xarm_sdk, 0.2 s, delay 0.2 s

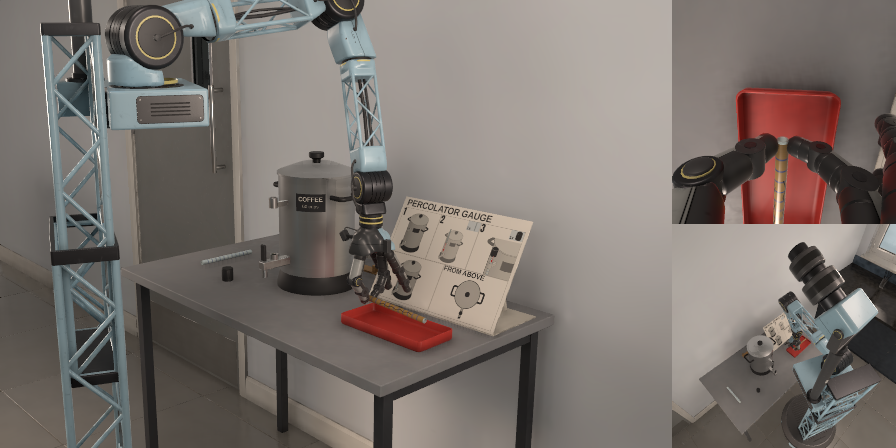R 587 -15 839, -1 -1 -100, 92 40 -1, 7, tips 0 -18 175, 30 99 175, 0 13 177, -30 108 170. Base. Camera -148 -1867 1519, 32 92 -24, 94 -33 0
arm.set_servo_cartesian([587.3, -14.6, 839.3, -179.2, 0.3, 113.7])
arm.set_gripper_position(39)
arm.move_thumb(0.0, -17.8, 175.0)
arm.move_index(30.3, 98.8, 175.3)
arm.move_middle(0.0, 12.5, 177.0)
arm.move_ring(-30.3, 107.7, 170.4)
base.move(0.0, 0.0, 0.0)

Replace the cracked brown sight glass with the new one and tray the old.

arm.set_servo_cartesian([589.0, -11.0, 824.6, -179.3, 0.3, 113.9])
arm.set_gripper_position(0)
arm.move_thumb(0.0, -1.5, 167.9)
arm.move_index(30.3, 99.2, 175.0)
arm.move_middle(0.0, -12.9, 164.2)
arm.move_ring(-30.3, 108.4, 170.0)
base.move(-0.2, 0.0, 0.0)
